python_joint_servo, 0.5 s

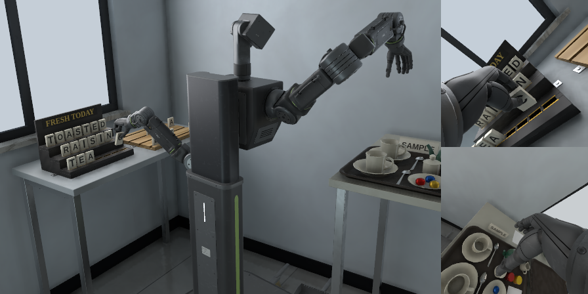R joints 33 131 -11 103 129 -69 3, 360 -439 419, 0 0 -100, 100 0 0, 81, tips 13 -10 103, 18 89 104, 3 90 105, -11 90 102, -24 88 86. L joints -4 5 122 130 19 -73 -20, -109 618 93, -16 45 -88, 11 -88 -47, 6, tips 12 -29 104, 19 -47 105, 5 -47 104, -8 -35 47, -18 -35 43. Torso joints 677. Base. Camera -1222 -1163 713, 67 67 -32, 70 -71 -3
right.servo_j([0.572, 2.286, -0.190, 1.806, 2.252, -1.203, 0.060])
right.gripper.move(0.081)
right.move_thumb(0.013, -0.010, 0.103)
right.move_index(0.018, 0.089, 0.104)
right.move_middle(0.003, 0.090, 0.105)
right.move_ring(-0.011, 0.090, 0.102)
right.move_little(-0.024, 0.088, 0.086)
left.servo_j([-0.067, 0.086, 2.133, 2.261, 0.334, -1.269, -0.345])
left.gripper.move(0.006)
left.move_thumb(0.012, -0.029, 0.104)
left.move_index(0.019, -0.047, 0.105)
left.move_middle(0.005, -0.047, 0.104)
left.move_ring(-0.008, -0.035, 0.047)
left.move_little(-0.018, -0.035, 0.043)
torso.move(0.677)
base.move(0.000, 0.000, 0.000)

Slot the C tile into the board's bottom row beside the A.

right.servo_j([0.572, 2.286, -0.191, 1.807, 2.251, -1.201, 0.061])
left.servo_j([-0.256, 0.047, 2.348, 2.017, 0.620, -1.159, -0.507])
left.gripper.move(0.000)
left.move_thumb(0.014, -0.044, 0.099)
left.move_index(0.018, -0.039, 0.102)
left.move_middle(0.004, -0.042, 0.102)
left.move_little(-0.018, -0.034, 0.043)
